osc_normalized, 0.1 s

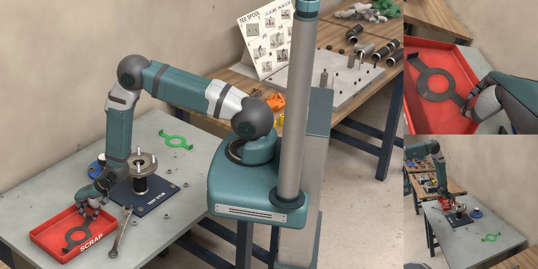R 585 -41 24, 0 -1 -100, 100 -9 0, 9, tips 16 30 124, 16 63 125, 7 44 63. Base. Camera -112 1333 1333, 19 -81 -55, -97 -23 0

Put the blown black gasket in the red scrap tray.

[0.000, 0.000, 0.000, 0.000, 0.000, 0.000, 0.69, 0.000, -0.016, 0.000, 0.001, 0.018, 0.001, 0.000, 0.000, 0.000, 0.000, 0.000, 0.000]
